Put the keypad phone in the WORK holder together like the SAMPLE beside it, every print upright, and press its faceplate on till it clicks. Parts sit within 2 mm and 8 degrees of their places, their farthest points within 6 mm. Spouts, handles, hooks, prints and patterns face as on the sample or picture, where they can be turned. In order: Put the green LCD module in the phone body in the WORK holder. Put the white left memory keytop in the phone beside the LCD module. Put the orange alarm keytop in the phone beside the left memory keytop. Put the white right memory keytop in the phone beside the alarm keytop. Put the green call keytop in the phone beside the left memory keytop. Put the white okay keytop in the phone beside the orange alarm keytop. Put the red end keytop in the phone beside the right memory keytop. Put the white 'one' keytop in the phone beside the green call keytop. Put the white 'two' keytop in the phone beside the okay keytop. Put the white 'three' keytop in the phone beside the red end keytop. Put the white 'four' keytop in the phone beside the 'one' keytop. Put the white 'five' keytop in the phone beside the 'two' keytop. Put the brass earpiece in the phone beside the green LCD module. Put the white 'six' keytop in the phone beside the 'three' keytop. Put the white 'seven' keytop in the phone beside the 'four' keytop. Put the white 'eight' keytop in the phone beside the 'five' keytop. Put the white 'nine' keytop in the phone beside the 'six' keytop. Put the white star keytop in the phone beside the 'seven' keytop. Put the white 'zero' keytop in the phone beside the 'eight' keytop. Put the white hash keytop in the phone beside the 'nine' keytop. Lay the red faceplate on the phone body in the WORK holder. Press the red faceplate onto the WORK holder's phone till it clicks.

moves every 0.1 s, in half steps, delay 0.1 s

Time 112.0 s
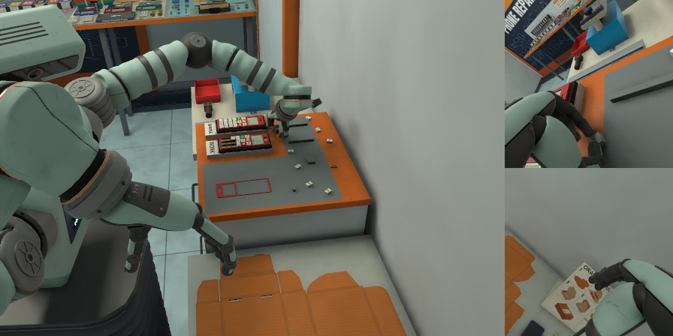C537 R478590330500600500600500502081t513490603i518589604m503590605e406591296 L513686537504600503565500424002t515474590i516453591m506464561e460612527

L481472492500486500500t500497499m500500498
L465460484502472499500
L448454474501456498500
L433458466501442498500
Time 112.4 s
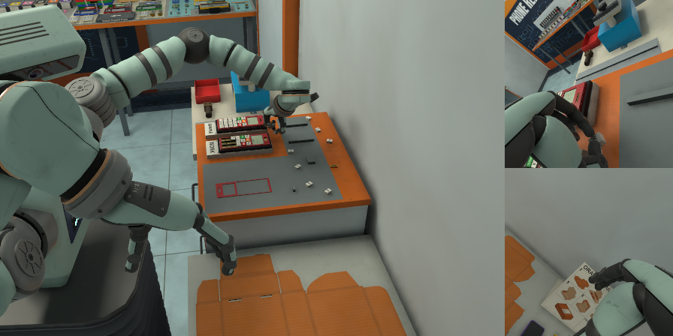C537 R478590330500600500600500502081t513490603i518589604m503590605e406591296 L509681536504600505573500432002t515473590i516453592m506464558e458608528

L422466463502432499500
L419480461501428502500
L419494461501430502500
L427506466501436502500
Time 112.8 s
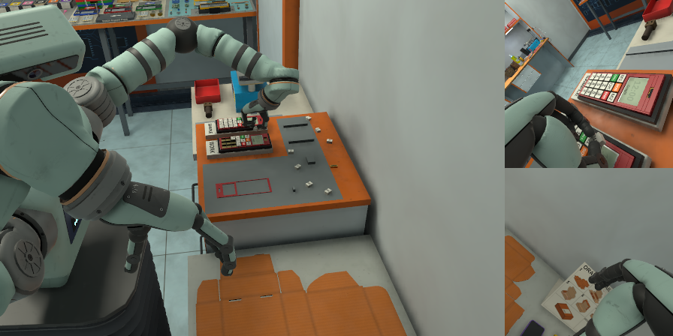C537 R478590330500600500600500502081t513490603i518589604m503590605e406591296 L494674528503600508596499473002t515473590i516453592m506464558e450604535

L438514471500446500500
L458516480500462500500
L474510488499478502500
L488504495499490502500
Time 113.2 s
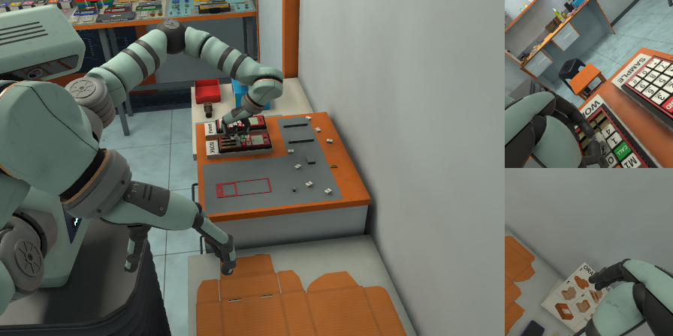C537 R478590330500600500600500502081t513490603i518589604m503590605e406591296 L481677522500600510599499512002t515473590i516453592m506464558e442608542

L496502499
hold
hold
hold
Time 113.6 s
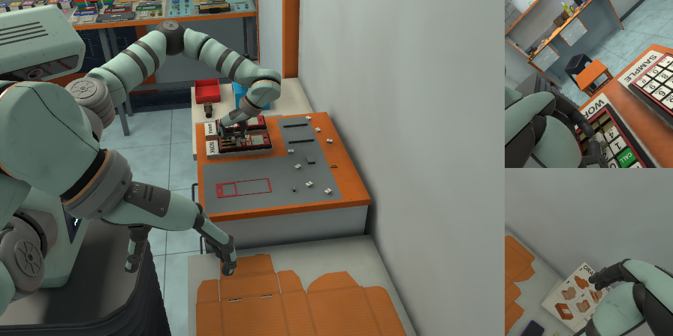C537 R478590330500600500600500502081t513490603i518589604m503590605e406591296 L480678521498600509599500517002t515473590i516453592m506464558e441609543

L498498499500498500500
L499500498500496500500
L499502498
L498502501
L496502501
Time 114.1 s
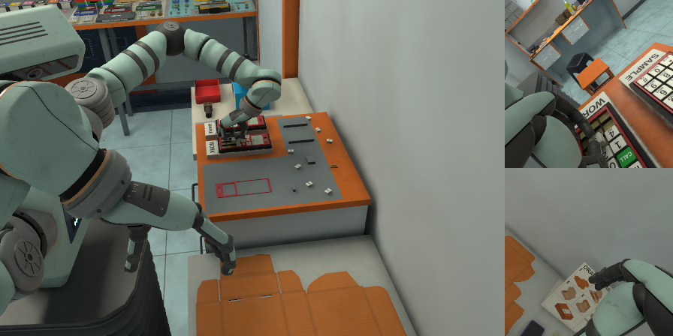C537 R478590330500600500600500502081t513490603i518589604m503590605e406591296 L480678521498600509598500518002t515473590i516453592m506464558e442610542

L496502501
L498502501
L498502501
hold
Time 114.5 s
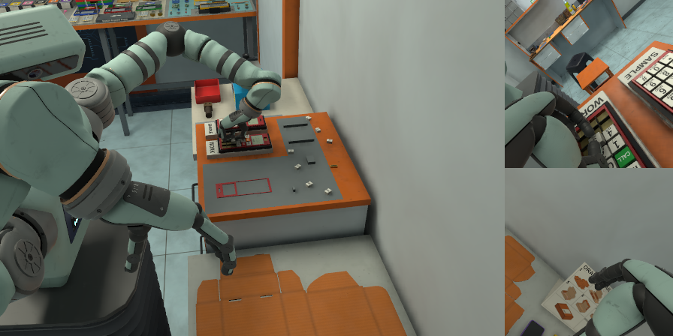C537 R478590330500600500600500502081t513490603i518589604m503590605e406591296 L480679521498600509598500518002t515473590i516453592m506464558e442610543

hold
hold
Lt501499499i500502499
L498496501t499500500i500501500
L498494501t500501500i500499500
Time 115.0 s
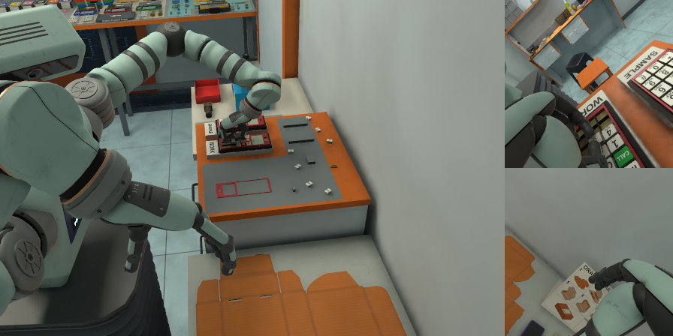C537 R478590330500600500600500502081t513490603i518589604m503590605e406591296 L480680521498600509598500518002t515473590i516453592m506464558e442610543

L500494500t500502500i500498500
L503490497499502498500t500503500i500497500
L509486496500508500500t500503500i499493500m500500502
L526476489500522500500t500501500m500500503
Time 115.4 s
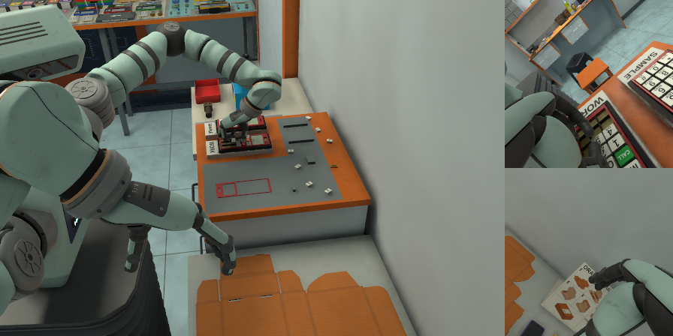C537 R478590330500600500600500502081t513490603i518589604m503590605e406591296 L480679520499600509598500518005t515475590i516452592m506464558e442610542

L549470481500538500500t500499500m500500503
L570478473500554500500m500500502
L585488469498564499500m500500502
L593492467498570499500
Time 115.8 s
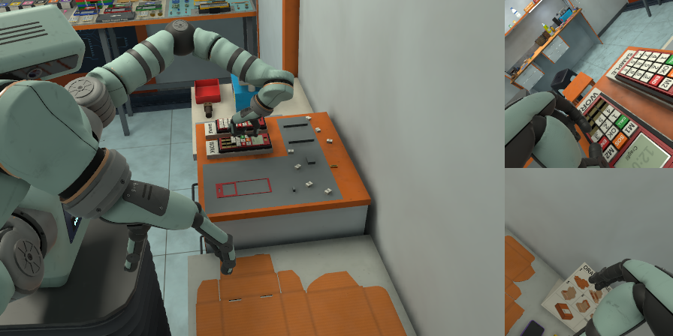C537 R478590330500600500600500502081t513490603i518589604m503590605e406591296 L491674517501600508600500490008t515475590i515446592m506464561e451606534

L595496467500572500500
L595496467500572500500
L595496467499572498500
L597498466499574498500
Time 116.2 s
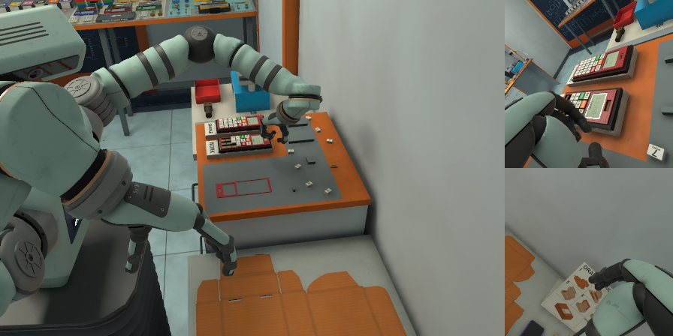C537 R478590330500600500600500502081t513490603i518589604m503590605e406591296 L512674510503600506581501441008t515475590i515446592m506464562e465605516

L595504467499574498500
L595514469499572498500
L589524470500570500500
L576530474499560498500
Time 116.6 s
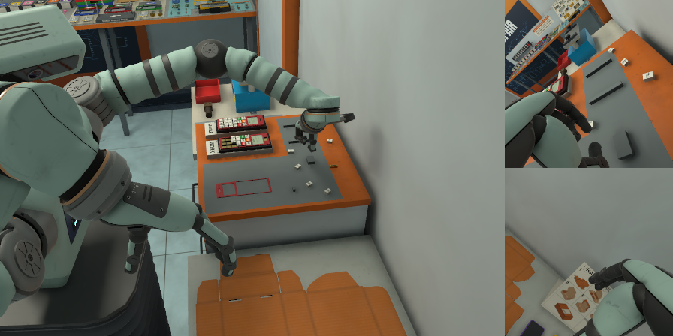C537 R478590329500600500600500502081t513490603i518589604m503590605e406591296 L533675502505600503538500408008t515475590i515446592m506464562e472609500

L559532480498546499500
L537522490499530498500
L515512496499514498500
L504504499499506498500
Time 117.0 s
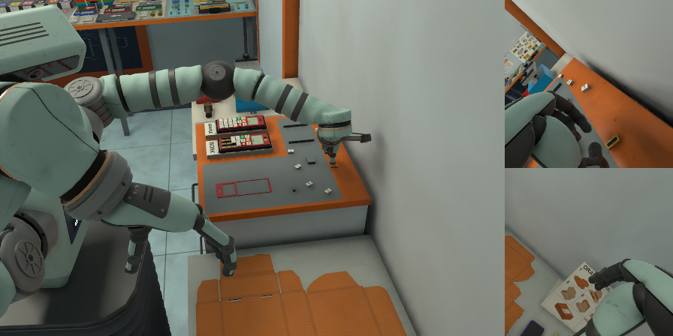C537 R478591329500600500600500502081t513490603i518589604m503590605e406591296 L547681497505600501504501400008t515475590i515446592m506464562e475617492

hold
hold
L497498503
hold
hold
